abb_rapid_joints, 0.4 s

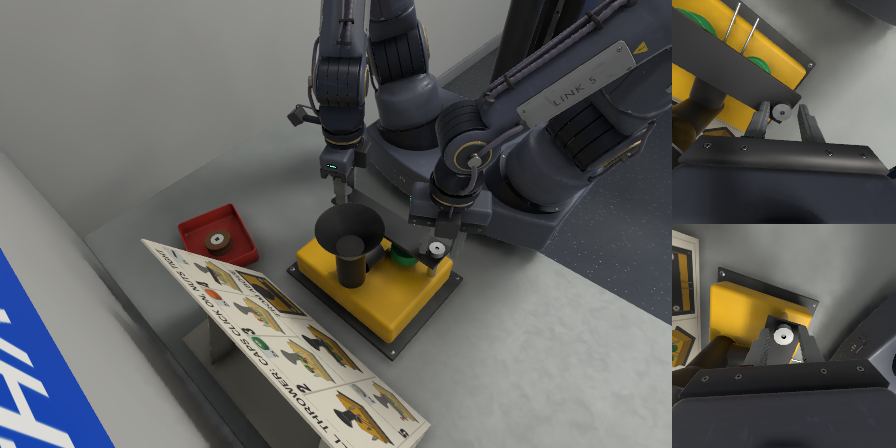R joints -42 25 -20 124 -15 42 102, 337 -96 152, 0 0 -100, -92 -40 0, 38. L joints -15 21 9 125 -31 46 -102, 334 113 153, 1 0 -100, -51 86 0, 38. Torso joints 584. Base. Camera 710 280 676, -44 -48 -76, -70 71 -5
T_ROB_R: MoveAbsJ [-42.1,24.6,-19.9,123.5,-15.2,42.3,101.9], vmax, fine, tool0;
T_ROB_R: g_MoveTo 38.2;
T_ROB_L: MoveAbsJ [-15.4,21.2,8.6,125.3,-30.8,46.1,-101.6], vmax, fine, tool0;
T_ROB_L: g_MoveTo 38.2;
Set_torso [584.4];
Set_base [0.0,0.0,0.0];

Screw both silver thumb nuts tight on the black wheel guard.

T_ROB_R: MoveAbsJ [-42.3,24.3,-19.9,123.5,-15.2,42.6,101.9], vmax, fine, tool0;
T_ROB_L: MoveAbsJ [-15.6,21.2,8.7,125.1,-30.6,46.4,-101.6], vmax, fine, tool0;
Set_base [0.1,0.1,0.0];
